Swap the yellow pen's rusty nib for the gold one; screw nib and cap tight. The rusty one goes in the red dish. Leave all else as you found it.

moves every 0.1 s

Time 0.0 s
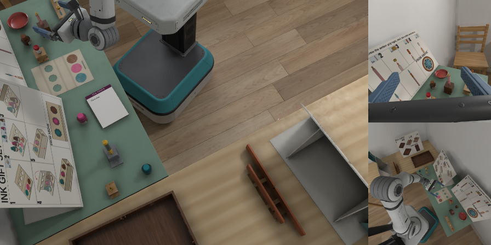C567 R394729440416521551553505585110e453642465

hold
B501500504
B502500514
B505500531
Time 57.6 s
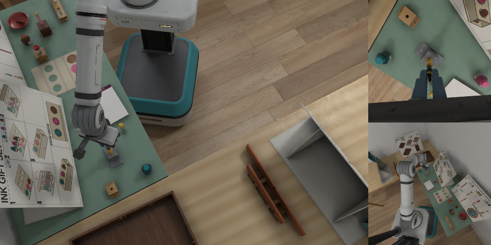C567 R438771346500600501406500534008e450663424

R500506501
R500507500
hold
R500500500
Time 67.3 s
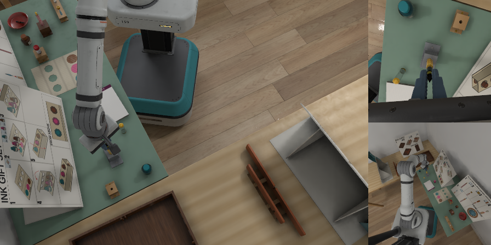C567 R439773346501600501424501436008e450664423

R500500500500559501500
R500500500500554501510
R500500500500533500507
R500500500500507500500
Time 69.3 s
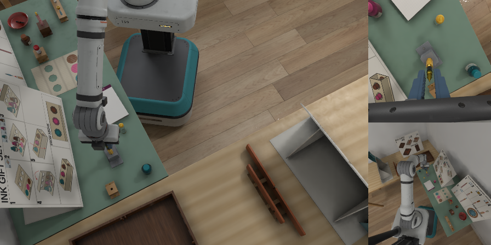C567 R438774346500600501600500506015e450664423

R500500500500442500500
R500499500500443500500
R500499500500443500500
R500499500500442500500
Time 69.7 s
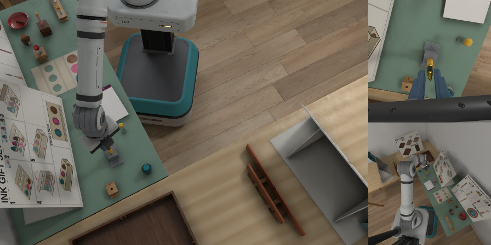C567 R439773346500600501564499577015e450664423

R500500500500442500500
R500500501500442500500
R500500501500442500500
R500500500500443500500
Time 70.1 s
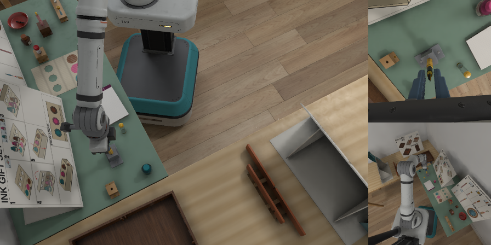C567 R438774347500600501486499599015e450664423

R500499500500443500500
R500500500500442500500
R500499500500442500500
R500500500500446500485
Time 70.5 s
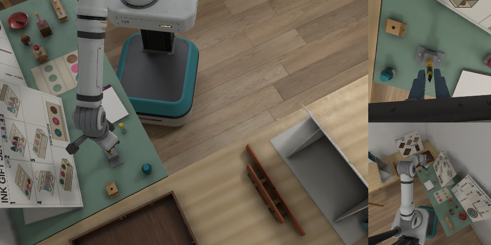C567 R438773346500600501418499558015e450664423

R500500500500462500500
R500500500500481499500
R500500500500494499500
hold
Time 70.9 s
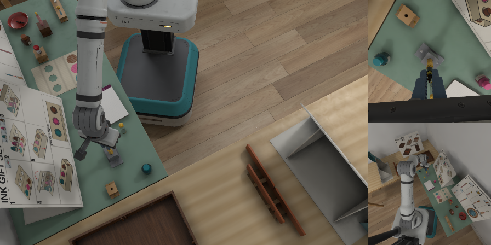C567 R438773346500600501406500535008e450664423

hold
R500500500500500500500
hold
hold
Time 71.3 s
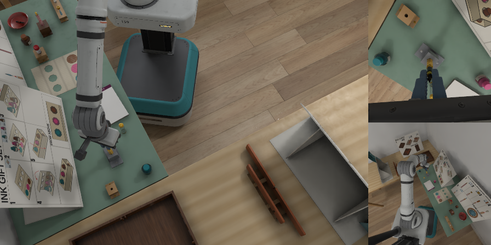C567 R438773346500600501406500535008e450664423

R500500500500523500500
R500500500500547500500
R500500500500558500500
R500500500500558500500
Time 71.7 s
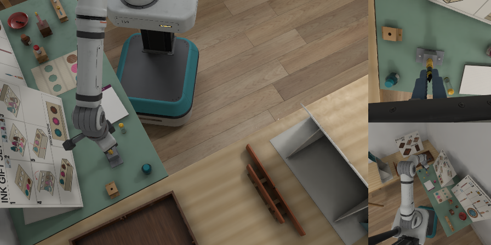C567 R438773346500600501444500583008e450664423

R501500500500558500500
R501500500500558500500
R501500500500559500500
R501500500500559500500
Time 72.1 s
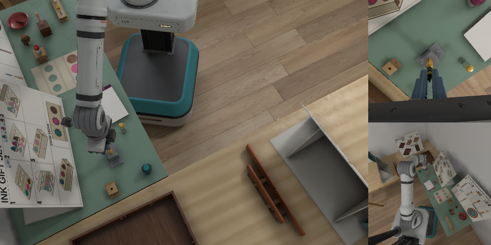C567 R438774347500600501514499599008e450664423

R501500500500559500500
R501500499500558500500
R500500499500558500500
R500500499500558500500
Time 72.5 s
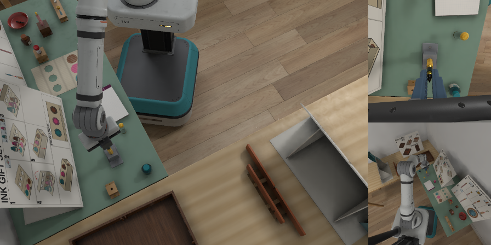C567 R438774347500600501588500547008e450664423

R500500499500559500500
R500500499500559500500
R500500499499559500500
R500500499499558500500
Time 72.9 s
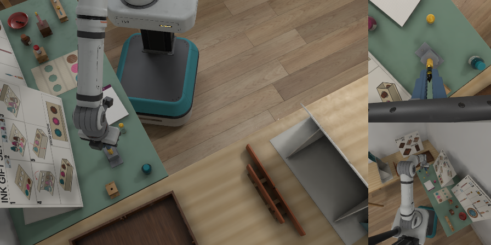C567 R438774347500600501597500476008e450664423

R500500499499558500500
R500500499500559500500
R500500499500559500500
R500500499499559500500
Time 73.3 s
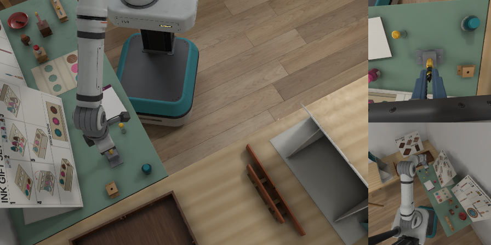C567 R439774347500600501547501412008e450664423

R500500499499558500500
R499500499500558500500
R499500500500559500500
R500500500499559500500
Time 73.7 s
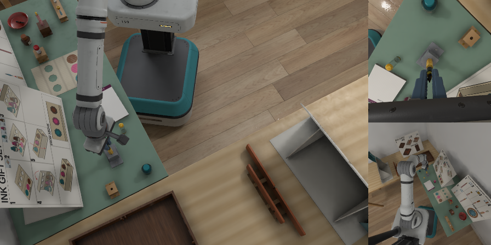C567 R439774347500600501456501410008e450664423

R500500500500559500500
R500501500500558500500
R500501500500558500500
R500501500500554500510
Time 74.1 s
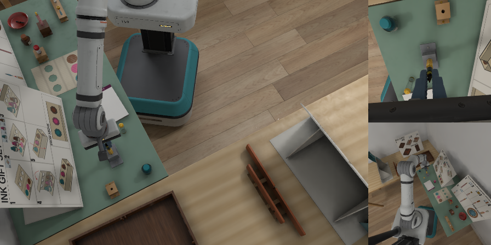C567 R439774346500600500404500472008e450664423

R500501500500534500507
R500500500500507500500
R500500500500477500500
R500499500500455500500
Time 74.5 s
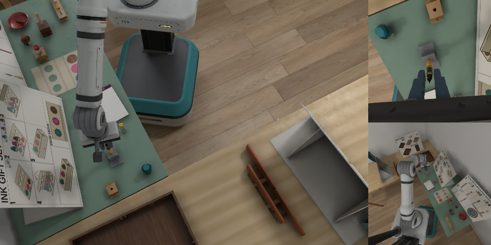C567 R438774346500600501405501469015e450664423

R500499501500445500500
R500499500500443500500
R500499500500443500500
R500499500500443500500
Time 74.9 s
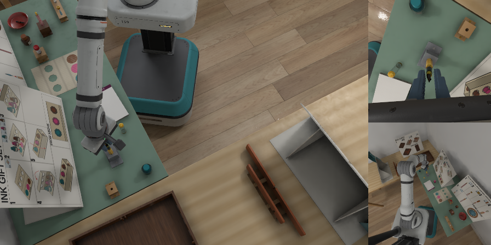C567 R438774346500600501457501410015e450664423

R500499500500442500500
R500499500500442500500
R500499500500443500500
R500499501500443500500
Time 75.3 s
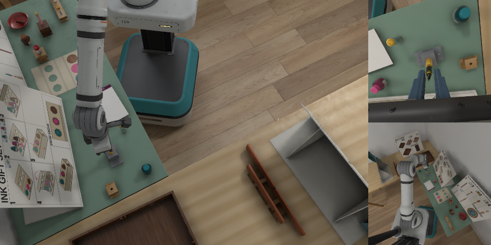C567 R438773346500600501537501407015e450664423

R500499501500443500500
R500499500500443500500
R500499500500443500500
R500499500500443500500
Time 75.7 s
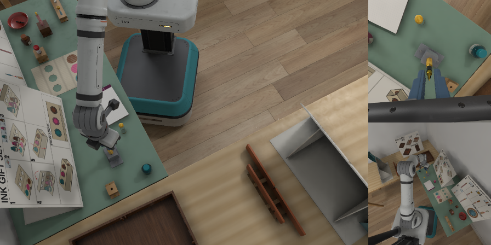C567 R439773346500600500589500454015e450664424

R500499500500443500500
R500499500500443500500
R500499500500443500500
R500499501500442500500
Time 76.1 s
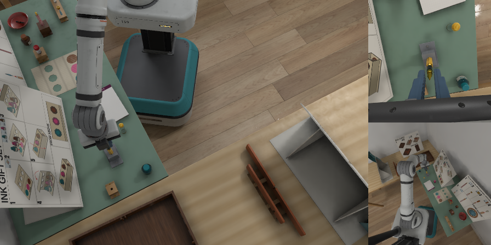C567 R439773346500600500591500542015e450664424

R500499501500442500500
R500499500500443501500
R500499500500443501500
R500499500500443500500
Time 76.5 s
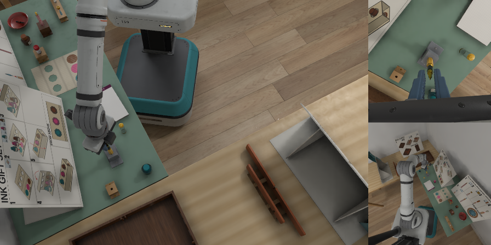C567 R439772346500600500531500595015e450664424

R500499500500443500500
R500499500500446500485
R500499500500462500500
R500499500500481500500
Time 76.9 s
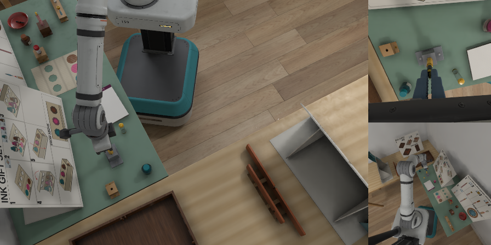C567 R438772347500600501468499595005e450664424

R500500500500494500500
hold
hold
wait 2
R500500500500521500500
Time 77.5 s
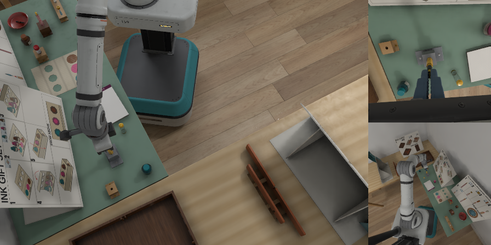C567 R439772347500600501465499594004e450664424

R500500500499542500500
R500500500499553500500
R500500500500554500500
R500500499500554500500
